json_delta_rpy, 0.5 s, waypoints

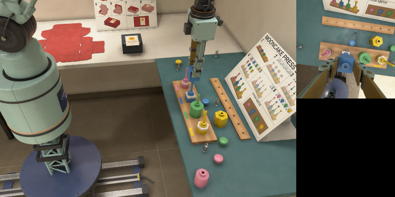R 732 -99 998, 0 0 -100, 0 -100 0, 45. Base. Camera 417 -946 1627, 10 73 -67, 99 -14 0

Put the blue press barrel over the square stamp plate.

{"arm": {"position": {"x": 1.4, "y": -0.2, "z": -73.5}, "rotation": {"roll": 0.0, "pitch": -0.1, "yaw": 0.0}, "grip": 0.20}, "base": {"forward": -0.1, "left": 0.0, "turn_left": 0.0}}
